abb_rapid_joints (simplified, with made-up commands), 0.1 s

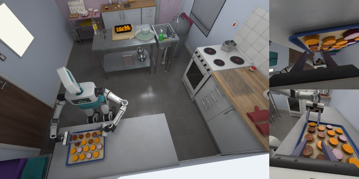R joints 52 29 -34 88 98 -82 -50, 515 -35 853, -1 84 -54, 100 1 0, 64. L joints 64 56 -62 92 131 -65 113, 489 114 855, 1 -88 -47, 100 0 0, 64. Torso joints 199. Base. Camera 832 592 2138, -55 3 -83, 14 99 -5
T_ROB_R: MoveAbsJ [52.0,29.2,-34.1,87.6,97.6,-82.1,-49.9], v10, fine, tool0;
T_ROB_R: g_MoveTo 63.7;
T_ROB_L: MoveAbsJ [64.3,55.5,-62.4,92.4,130.7,-64.9,112.8], v10, fine, tool0;
T_ROB_L: g_MoveTo 63.8;
Set_torso [198.6];
Set_base [0.0,0.0,0.0];

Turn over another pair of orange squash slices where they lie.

T_ROB_R: MoveAbsJ [57.0,23.6,-35.8,76.6,96.1,-82.6,-54.1], v500, fine, tool0;
T_ROB_L: MoveAbsJ [64.5,58.7,-61.2,89.9,131.4,-70.4,110.5], v300, fine, tool0;
Set_base [-0.1,0.0,0.0];
